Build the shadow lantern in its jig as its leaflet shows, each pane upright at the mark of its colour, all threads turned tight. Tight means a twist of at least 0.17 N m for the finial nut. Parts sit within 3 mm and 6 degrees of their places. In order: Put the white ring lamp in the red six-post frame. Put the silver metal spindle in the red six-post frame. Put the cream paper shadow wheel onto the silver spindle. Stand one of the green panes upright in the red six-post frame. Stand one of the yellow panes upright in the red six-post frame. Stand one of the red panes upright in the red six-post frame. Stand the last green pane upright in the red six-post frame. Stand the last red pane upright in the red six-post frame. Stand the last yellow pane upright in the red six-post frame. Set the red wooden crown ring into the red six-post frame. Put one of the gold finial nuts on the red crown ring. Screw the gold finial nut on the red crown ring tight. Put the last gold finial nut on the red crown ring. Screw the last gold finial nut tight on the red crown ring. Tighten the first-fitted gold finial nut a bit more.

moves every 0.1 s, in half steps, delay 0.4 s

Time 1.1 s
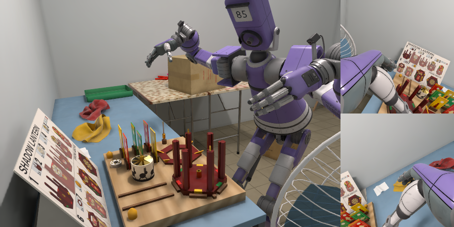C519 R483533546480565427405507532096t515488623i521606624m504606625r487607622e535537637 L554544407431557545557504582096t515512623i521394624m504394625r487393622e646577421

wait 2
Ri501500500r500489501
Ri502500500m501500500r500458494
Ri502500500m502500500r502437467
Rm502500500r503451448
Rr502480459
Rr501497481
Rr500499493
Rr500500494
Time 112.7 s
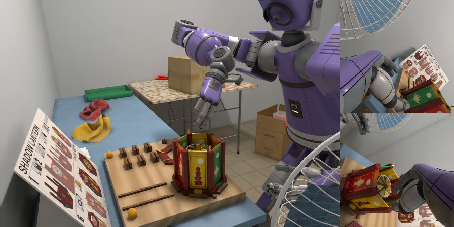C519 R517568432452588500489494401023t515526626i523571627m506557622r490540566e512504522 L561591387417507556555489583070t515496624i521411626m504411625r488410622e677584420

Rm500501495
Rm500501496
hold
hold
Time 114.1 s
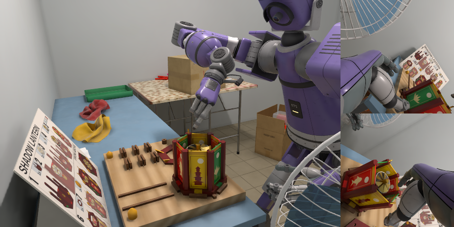C519 R515569435454589503478491403048t515503624i515588623m506543574r490540566e512505523 L561591387417507556555489583070t515496624i521411626m504411625r488410622e677584420

R476508530492538497500t499500500i500501500
R476510530490538497500t500503500i501495498m500500498r500500499
R476510530490538497500t500501500i499501501m500501500r499500500
R478514530492538495500t501505498i500497499m500500499r500500499
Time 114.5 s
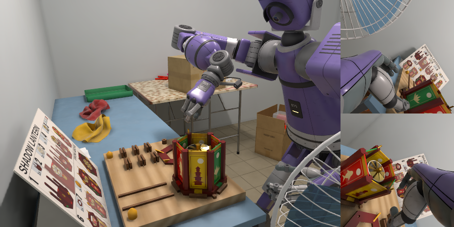C519 R510571441459591508453486413030t516516608i516578609m506543574r490540566e511508525 L561591387417507556555489583070t515496624i521411626m504411625r488410622e677583420

R480518526492538495500t500499499i500501500m500500501r500500501
R482522523492538495500t500500499i500500499
R482526521492538495500t500499500
R484528521492538495500
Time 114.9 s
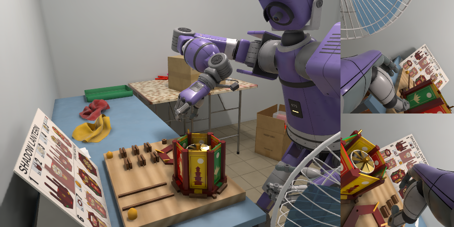C519 R505573449465593512428482433027t516518607i516576608m506544574r490540566e511512527 L561591387417507556555489583070t515496624i521411626m504411625r488410622e677583421

R484530521492538497500
R484530521492538497500
R484530521490536495500
R482530521490538495500
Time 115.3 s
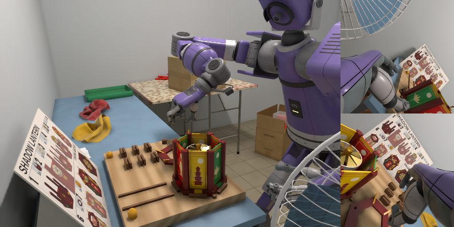C519 R502578453472595514414482453027t516518607i516576607m506544574r490540567e510515526 L561591387417507556555489583070t515496624i521411626m504411625r488410622e677583421

R482530523492538495500
R484530521492538495500
R484530521492538497500
R484530521490538497500
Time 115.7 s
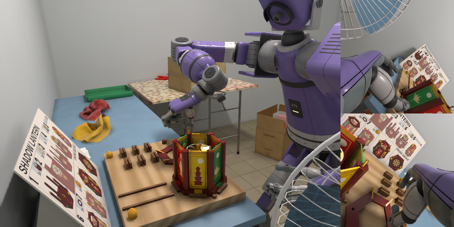C519 R498585458480597514403483483027t516518607i516576607m506544574r490540567e509522525 L561591387417507556555489583070t515496624i521411626m504411625r488410622e677583420

R484530521490536495500e500518502
R484530523490538495500
R484532523492538495500
R484530523492538495500
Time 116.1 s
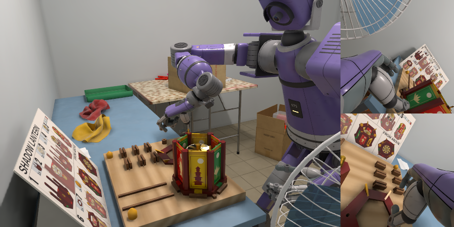C519 R495590462486598512401486507027t516518607i516576607m506544574r490540567e509526525 L561591387417507556555489583070t515496624i521411626m504411625r488410622e677583420

R484530521492538495500
R484530521490536495500
R486530521492534497500
R488528521492532497500
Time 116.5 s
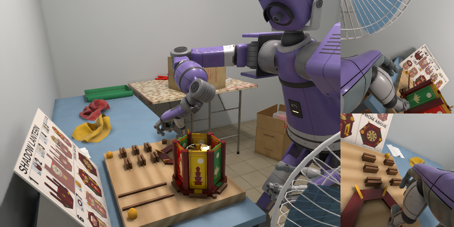C519 R492597467494600507407492537027t516518607i516576607m506544574r490540567e509532526 L561591387417507556555489583070t515496624i521411626m504411625r488410622e677583420

R491528513496522498500
R494528506498510498500
R500518500
hold
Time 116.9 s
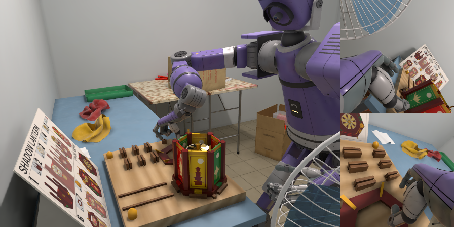C519 R489603471498600502419497559027t516518607i516576607m506544574r490540567e509536527 L561591387417507556555489583070t515496624i521411626m504411625r488410622e677583420

hold
hold
hold
R500504500
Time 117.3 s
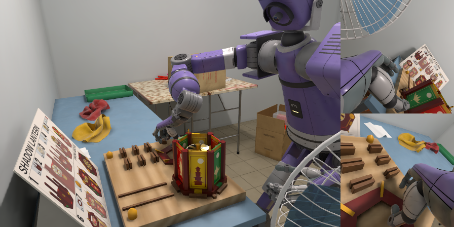C519 R488607472499600501422499563027t516518607i516576607m506544574r490540567e510538527 L561591387417507556555489583070t515496624i521411626m504411625r488410622e677583420

R500510500
R500512500
R500512500
R500512500
R502512500
R502512500
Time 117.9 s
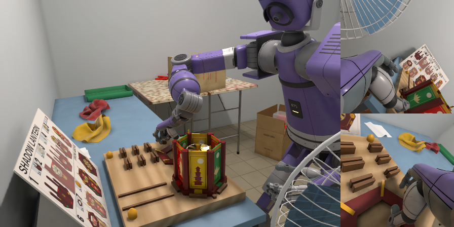C519 R489608472499600501422499562027t516518607i516576607m506544574r490540567e510539527 L561591387417507556555489583070t515496624i521411626m504411625r488410622e677583420

R500512500
R500512500
R500512500
R500512500
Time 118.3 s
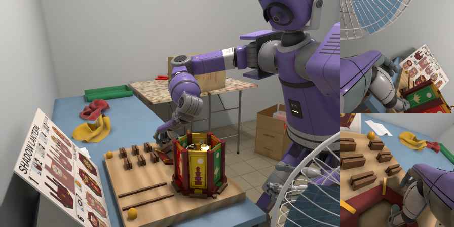C519 R489610472499600501422498562027t516518607i516576607m506544574r490540567e510540526 L561591387417507556555489583070t515496624i521411626m504411625r488410622e677583420

hold
R500500500
Ri500499500
hold
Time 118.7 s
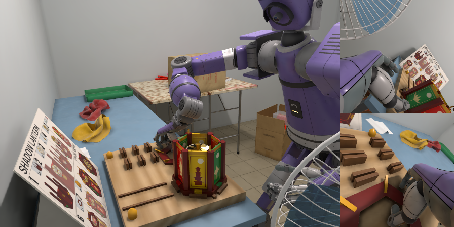C519 R489613472499600501422499562027t516518606i516576607m506544574r490540567e510541526 L561591387417507556555489583070t515496624i521411626m504411625r488410622e677583420

Rt501499500
hold
hold
Rt501504500i501496500
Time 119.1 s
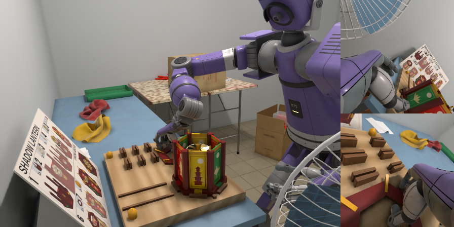C519 R489613472499600501422499562027t516518606i516576607m506544574r490540567e510541526 L561591387417507556555489583070t515496624i521411626m504411625r488410622e677583420

Ri501495500
R500500500500500502500t500504500i500495500
Rt500503500i500495500
R500500500i500495500
Ri500495500
Rt500503500i500495500
Rt501504500i500501500
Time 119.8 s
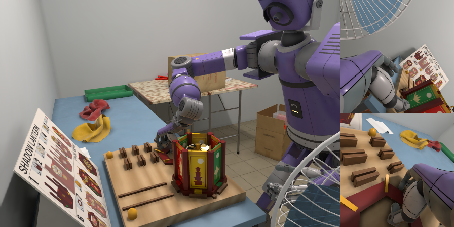C519 R489613472499600501422498562021t517522606i517571607m506544574r490540567e510541526 L561591387417507556555489583070t515496624i521411626m504411625r488410622e677583420

Rt500501500i500499500
R500502500t500505498i501493497m500500498r500500498
R498504500t501511496i503487494m500500497r500500497
R500504500t501514494i503485492m500500497r500500497
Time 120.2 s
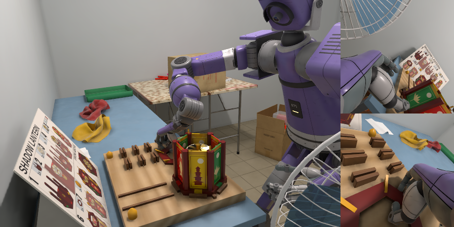C519 R489613472498600501422498562015t517525607i517567608m506544574r490540567e510541526 L561591387417507556555489583070t515496624i521411626m504411625r488410622e677583420

R500504500m500500497r500500497
Rt501515494i502484492m500500497r500500497
Rm500500497r500500497
Rm500500497r500500497
hold
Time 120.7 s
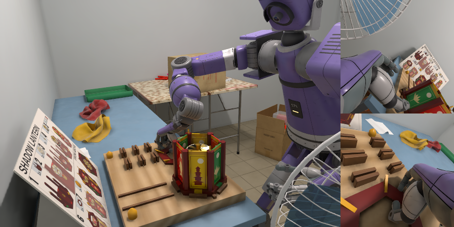C519 R489613472498600501422498562014t517526606i518565607m506544571r490540563e510541526 L561591387417507556555489583070t515496624i521411626m504411625r488410622e677583420

Rt502515494m500500497r500501497
hold
Rm500500497r500501498
hold
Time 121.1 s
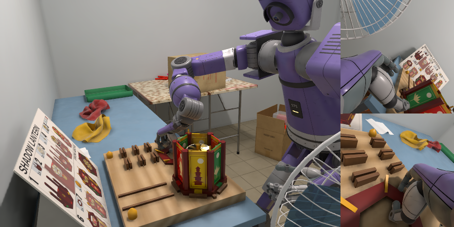C519 R489613471498600501422498562013t517526606i517566608m506544567r490540559e510541526 L561591387417507556555489583070t515496624i521411626m504411625r488410622e677583420

Rm500501498r500501499
hold
R500502502
R498494506
R499484508500500500500
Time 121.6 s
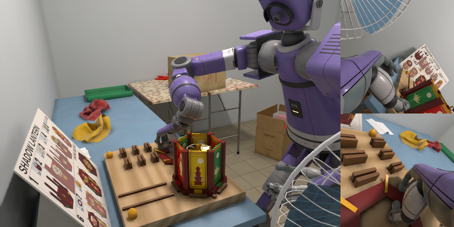C519 R489613471498600501422498562014t517526607i517566608m506545562r490542556e510541526 L561591387417507556555489583070t515496624i521411626m504411625r488410622e677583420

R498474506
R500474502
R500484500
hold
R500498500
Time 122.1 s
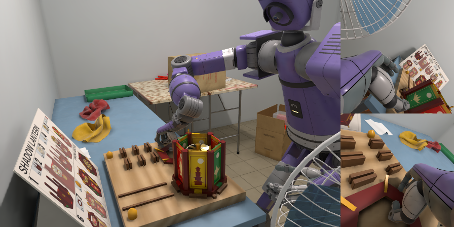C519 R488611472498600501422498562014t518526607i517565608m506545562r490542556e510541527 L561591387417507556555489583070t515496624i521411626m504411625r488410622e677583420

hold
R500494500
R500478500
R500456500
R500432500e499458508
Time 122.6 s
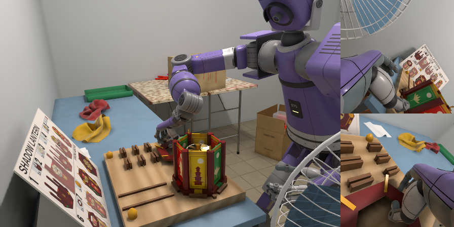C519 R488608473498600501422498562014t518526607i517565608m506545562r490542556e510539528 L561591387417507556555489583070t515496624i521411626m504411625r488410622e677583420

R500416500500500498500e498432506
R498396500498498498500e502402502
R500390496e506390502
R501384490e516380493
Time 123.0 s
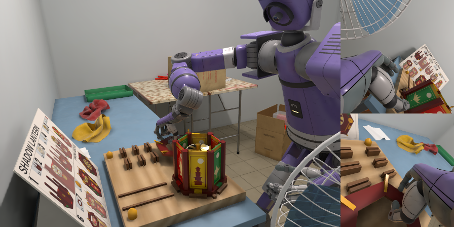C519 R489602473498600501422498562014t518526607i517565608m506545562r490542556e510537529 L561591387417507556555489583070t515496624i521411626m504411625r488410622e677583420

R510396473500500496500e516396479
R518410443e512414447
R524440414500498496500e508434415
R530468395500498498500t500516492i503484492r500501500e504458397
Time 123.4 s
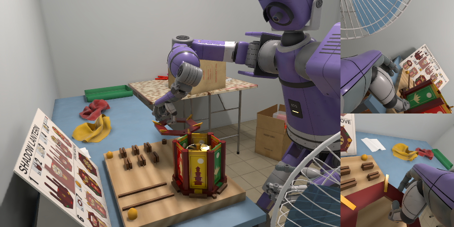C519 R488581472499600500421499561014t518526607i517565608m506545562r490542556e510519530 L560592387417507556555489583070t515496624i521411626m504411625r488410622e676584420

R534486389498498498500e504480393
R536508389e510488387
R534520393498498498500e516492392
R531526401e519502400
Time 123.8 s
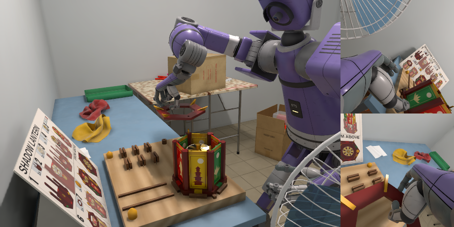C519 R492565459501600499421501561014t518526607i517565608m506545562r490542556e513501520 L560592387417507556555489583070t515496624i521411626m504411625r488410622e677583420

R528528418
R516528451
R506526477
R500516496
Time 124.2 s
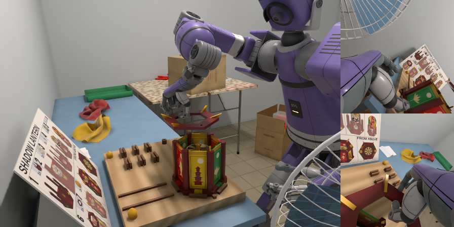C519 R500567437502600499420502560014t518526607i517565608m506545562r490543556e515497497 L561591387417507556555489583070t515496624i521411626m504411625r488410622e677583420

R500504500496498500500
hold
hold
R500500500
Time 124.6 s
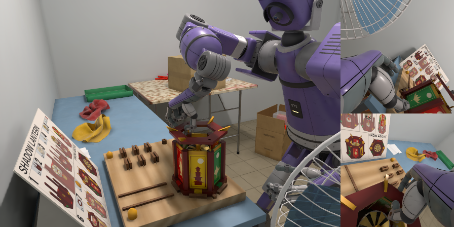C519 R502573428502600499420502560014t518526607i517565608m506545562r490543556e517501484 L561591387417507556555489583070t515496624i521411626m504411625r488410622e677583420

hold
R502502500500502502500
R502506500
R502512500
R500512500
R500512500
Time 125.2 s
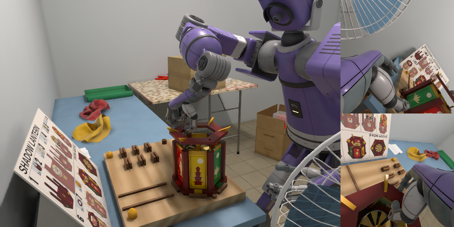C519 R502573428501600497419503559014t518526607i517565608m506545562r490543556e517501485 L561591387417507556555489583070t515496624i521411626m504411625r488410622e677583420

R500512500
R500512500
R500512500
R500512498
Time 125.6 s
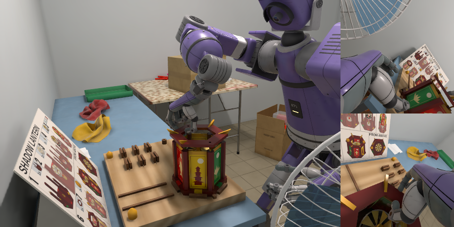C519 R503575428500600497420502560014t518526607i517565608m506545562r490543556e517502484 L561591387417507556555489583070t515496624i521411626m504411625r488410622e677583420

R500512500
R500508500
hold
Rt499515492
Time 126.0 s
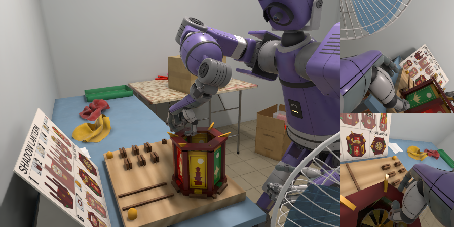C519 R503578428500600497420502560014t518526607i517565608m506545562r490543556e516504484 L561591387417507556555489583070t515496624i521411626m504411625r488410622e677583420

hold
Rt499514494i503486494
Rt499506498i501494498
Rt500499500i499500500
Ri499501500
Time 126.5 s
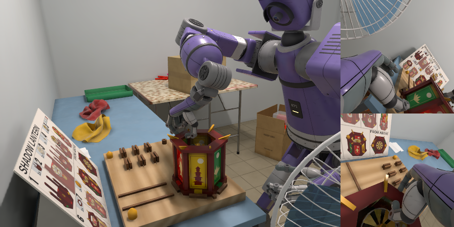C519 R503579428500600497420502560014t518526607i517565608m506545562r490543556e516504483 L561591387417507556555489583070t515496624i521411626m504411625r488410622e677583420

Rt500498500i500502500
Rt500497500i500502500
Rt500497500i500503500
Rm500500501r500499501
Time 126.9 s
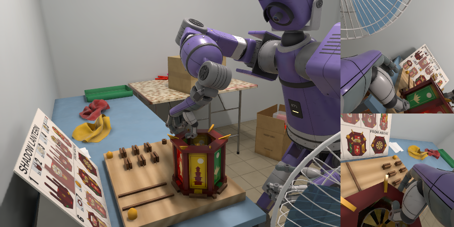C519 R503579428500600497420502560015t517525607i517566608m506545562r490543556e516504483 L561591387417507556555489583070t515496624i521411626m504411625r488410622e677583420

Rt500500499i500502499m500499506r500498505
R500488500t499498499i499504499m500500507r500499505
R500474500m500500506r500499506
R500456500m500500506r500499505
R500444500r500499504
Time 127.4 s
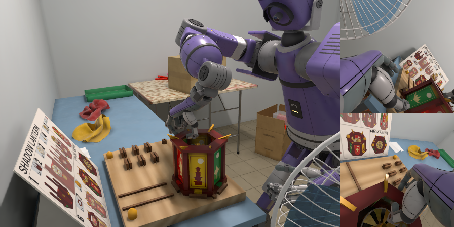C519 R503579428501600497420502560020t518522607i517569608m506545563r490543557e516504483 L561591387417507556555489583070t515496624i521411626m504411625r488410622e677583420

R500446500
R500464500m500500501
R500482500m500500501
hold
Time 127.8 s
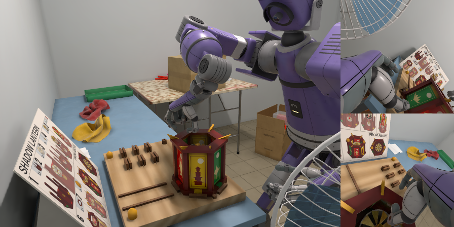C519 R503573428500600497420502560023t517520606i517573607m506544572r490541564e517502484 L561591387417507556555489583070t515496624i521411626m504411625r488410622e677583420

hold
hold
Ri500501502
Rt501497507i499506509
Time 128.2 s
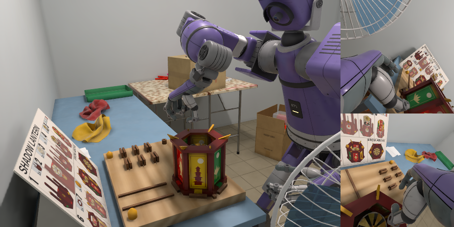C519 R503566428501600497420502560024t517520606i517573607m506544574r490540566e518498486 L561591387417507556555489583070t515496624i521411626m504411625r488410622e677583420

Rt501487515i498517516
Rt500476516i499526513
Rt500474509i500520506
Rt500482502
Rt498493499i500505499
Rt498497499
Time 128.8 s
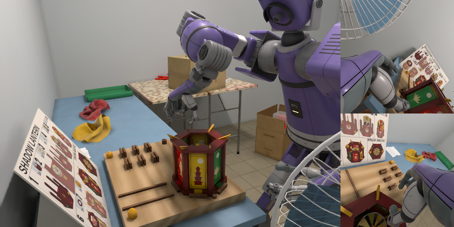C519 R503566428501600497420502560033t518515615i515582618m506544574r490540566e518498486 L561591387417507556555489583070t515496624i521411626m504411625r488410622e677583420

hold
hold
hold
hold
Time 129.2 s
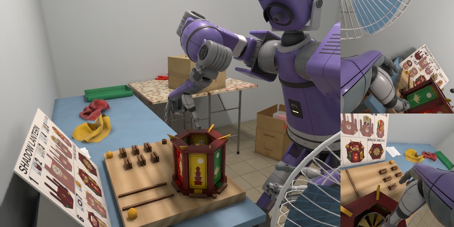C519 R503566428501600497420502560069t517490624i515603624m506544574r490540566e518498486 L561591387417507556555489583070t515496624i521411626m504411625r488410622e677583420

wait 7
R493500490500494500500t499510501i500488502
R485498481500486500500t499516501i500482502
R474500468500476500500t499515501i500484501
R467500456500468502500t500513500i500488500
R462500449500464502500t500513500i500488500
R460500447500464500500t500513500i500488500
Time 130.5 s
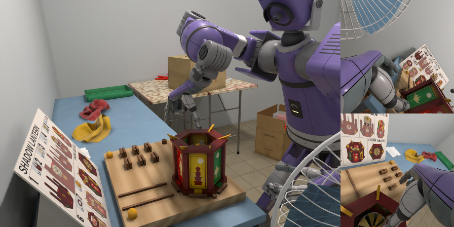C519 R502566426501600497418502558062t515494624i515598625m506544574r490540566e518498485 L561591387417507556555489583070t515496624i521411626m504411625r488410622e677583420

R458502447500462500500t500511500i500495500
R460506449500462502500t500502500i500495500
R462514451500462502500t500502500i500497500
R464522455500462502500t501500500
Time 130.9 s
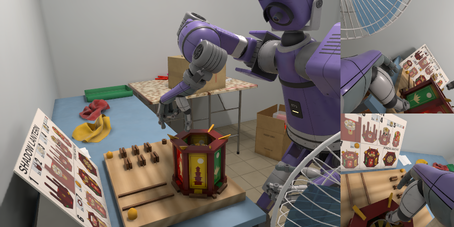C519 R496566419501600498409502541038t515510624i515582625m506544574r490540566e518500483 L561591387417507556555489583070t515496624i521411626m504411625r488410622e677583420

R466530454498460500500t501511498i501489498m500500498r500500499
R467538458498462500500t500502500i500498500m500499500r500500501
R469544460498462502500i500502500m500500501r500500501
R469546460498462502500
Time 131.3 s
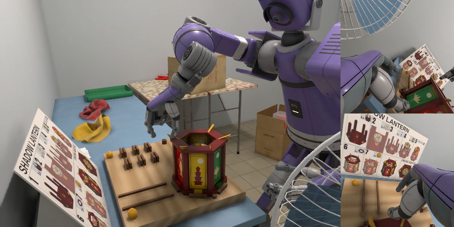C519 R488567409501600499401501517026t515518624i515574625m506544574r490540566e518504479 L561591387417507556555489583070t515496624i521411626m504411625r488410622e677583420

R471546460498462502500
R471548460500462500500
R471548460500462500500
R471548460498462502500e503568482
